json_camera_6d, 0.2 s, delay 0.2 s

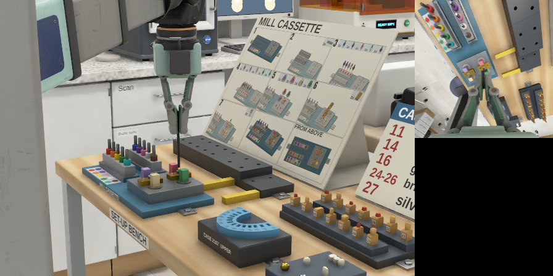R -48 -23 1131, 0 96 27, 99 -4 14, 3. Camera 390, -1 -97 -25
{"arm": {"position": [-0.048, -0.023, 1.131], "rotation": [-0.146, -0.267, 0.953, 0.989, -0.042, 0.140], "gripper": 0.003}}

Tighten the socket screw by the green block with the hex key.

{"arm": {"position": [-0.049, -0.023, 1.131], "rotation": [-0.940, -0.098, 0.326, 0.340, -0.241, 0.909], "gripper": 0.000}}
